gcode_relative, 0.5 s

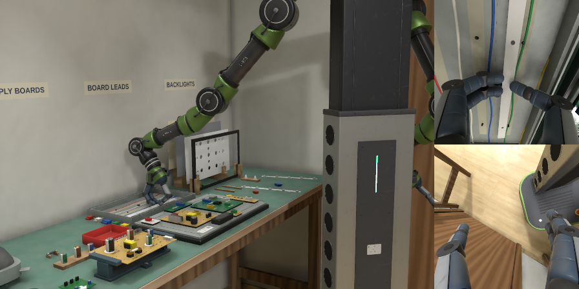R 50 -291 765, -36 -9 -93, 17 97 -16, 126, tips 0 -75 146, 12 74 147, -12 74 147. L 274 645 787, -1 -1 -100, -67 -74 1, 8, tips 0 13 129, 12 -12 130, -12 -12 130. Base. Camera -1396 683 1267, 98 -16 -15, -16 -99 -2

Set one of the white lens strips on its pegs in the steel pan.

T2 G91 G1 X0.0 Y0.0 Z0.0 A0.0 B0.0 C0.0 S0.0
T2 M100 (thumb) 0.0 -2.0 -0.1
T2 M100 (index) 0.0 2.6 -0.5
T2 M100 (middle) 0.0 2.6 -0.5
